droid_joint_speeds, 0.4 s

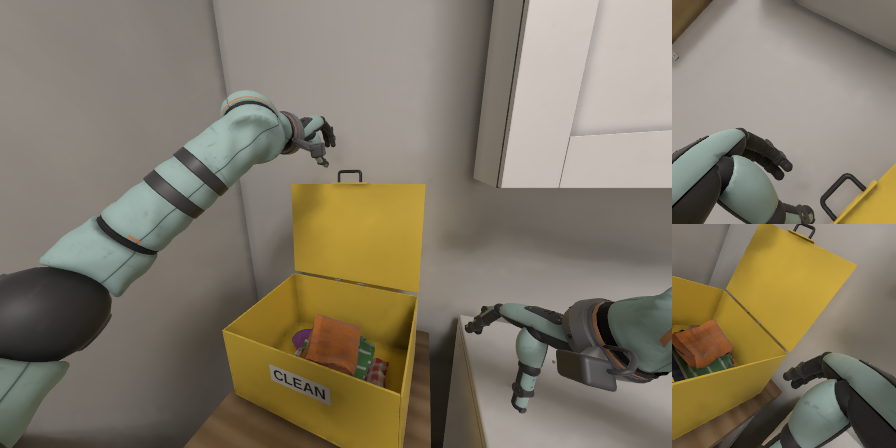R joints 95 84 -49 130 97 -83 98, 518 -152 250, 15 27 -95, 98 10 18, 81, tips 12 -11 103, 18 88 104, 3 90 105. L joints 119 48 -46 66 62 -56 50, 751 97 533, 77 -23 -60, -57 17 -80, 38, tips 13 -14 104, 18 -65 106, 3 -65 105. Torso joints 122. Base. Head 8 -2. Camera 253 12 511, 95 14 -26, 13 -99 -4

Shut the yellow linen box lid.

[0.00, 0.00, 0.00, 0.00, 0.00, 0.00, 0.00, 0.01, 0.000, 0.000, 0.000, 0.000, 0.000, 0.000, 0.000, 0.000, 0.000, -0.02, -0.16, -0.10, -0.24, -0.33, 0.38, 0.01, 0.65, 0.000, 0.001, 0.000, 0.000, 0.002, 0.000, 0.000, 0.004, 0.000, 0.000, 0.000, 0.000, 0.000, 0.00, 0.00]
